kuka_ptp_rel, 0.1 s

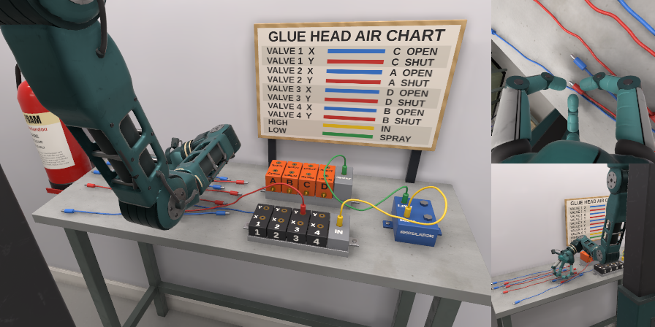R joints 1 10 84 68 -103 89, 404 162 34, -9 45 -89, 19 -87 -46, 24, tips 0 -20 137, 18 10 136, -17 10 136. Torso joints 766. Base. Camera -189 -326 534, 80 35 -48, 37 -93 -5

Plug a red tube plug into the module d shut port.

PTP_REL {A1 1.06, A2 -0.17, A3 0.99, A4 -0.38, A5 -1.85, A6 -0.48}
GRIP(24.1)
